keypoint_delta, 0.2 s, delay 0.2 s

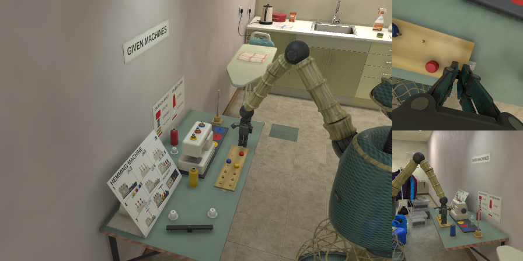R 315 1137 1648, -1 100 0, 34 0 94, 10. Base. Camera 1933, 1 54 84, 100 -2 0

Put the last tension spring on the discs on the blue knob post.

R450419490503501509496501490 B500500500
